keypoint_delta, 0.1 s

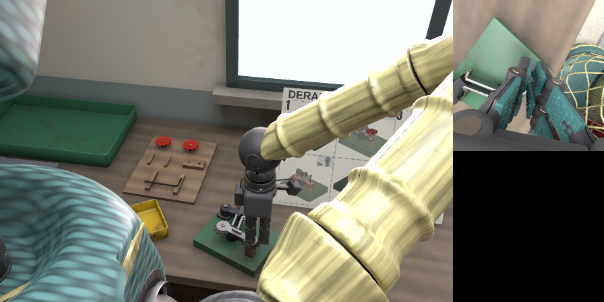R 61 801 718, 0 100 -1, -14 -1 -99, 7. Camera 897, -1 62 78, 100 1 0

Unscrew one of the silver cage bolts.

R499501505490500496509501510
